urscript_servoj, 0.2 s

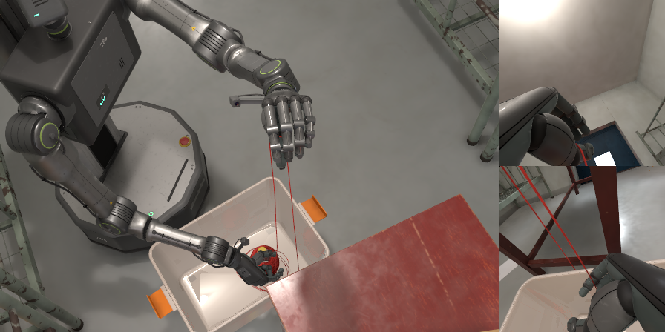R joints 14 4 71 11 -38 70, 697 -213 346, 40 66 -64, 64 -70 -32, 22, tips 18 28 148, 18 84 149, 8 51 88, -12 48 78, -25 46 71. L joints 101 -4 35 109 -22 -67, 793 -298 1332, 42 -90 -10, -7 8 -99, 13, tips 18 -40 148, 25 -71 149, 5 -72 149, -15 -72 145, -33 -75 130. Torso joints 470. Camera 1009 -769 2321, -24 39 -89, 93 35 -9
servoj([0.2356, 0.0724, 1.2309, 0.1962, -0.6682, 1.2154]) # right
rq_move(205) # right
set_thumb([0.018, 0.028, 0.148]) # right
set_index([0.018, 0.084, 0.149]) # right
set_middle([0.008, 0.051, 0.088]) # right
set_ring([-0.012, 0.048, 0.078]) # right
set_little([-0.025, 0.046, 0.071]) # right
servoj([1.7696, -0.0747, 0.6160, 1.8952, -0.3759, -1.1684]) # left
rq_move(226) # left
set_thumb([0.018, -0.040, 0.148]) # left
set_index([0.025, -0.071, 0.149]) # left
set_middle([0.005, -0.072, 0.149]) # left
set_ring([-0.015, -0.072, 0.145]) # left
set_little([-0.033, -0.075, 0.130]) # left
set_torso([0.470])

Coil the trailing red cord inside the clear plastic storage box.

servoj([0.1633, 0.1104, 1.4200, 0.1814, -0.7603, 1.2648]) # right
rq_move(204) # right
set_index([0.018, 0.083, 0.149]) # right
set_middle([0.008, 0.052, 0.088]) # right
set_little([-0.025, 0.047, 0.070]) # right
servoj([1.7695, -0.0749, 0.6168, 1.8930, -0.3756, -1.1665]) # left
set_thumb([0.018, -0.041, 0.148]) # left
set_middle([0.005, -0.071, 0.149]) # left
